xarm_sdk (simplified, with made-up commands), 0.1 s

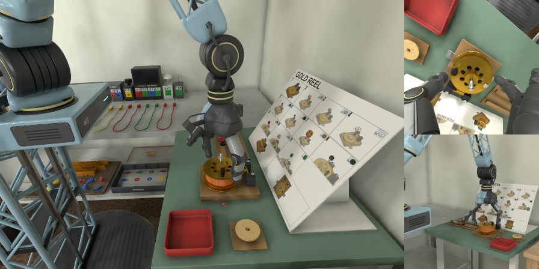R 540 -179 78, 1 0 -100, -40 92 0, 105, tips 0 -66 176, 30 124 157, 0 63 178, -30 123 159. Camera 444 -643 420, 9 88 -47, 99 -12 -4
arm.set_servo_cartesian([540.3, -179.0, 78.1, -179.8, 0.5, -156.4])
arm.set_gripper_position(589)
arm.move_thumb(0.0, -65.6, 176.3)
arm.move_index(30.3, 124.4, 157.2)
arm.move_middle(0.0, 63.2, 178.2)
arm.move_ring(-30.3, 122.9, 158.7)

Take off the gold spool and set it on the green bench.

arm.set_servo_cartesian([540.5, -179.0, 71.0, -179.6, 0.3, -156.1])
arm.set_gripper_position(569)
arm.move_thumb(0.0, -62.1, 176.3)
arm.move_index(30.3, 124.0, 157.6)
arm.move_middle(0.0, 60.2, 178.2)
arm.move_ring(-30.3, 124.4, 157.6)
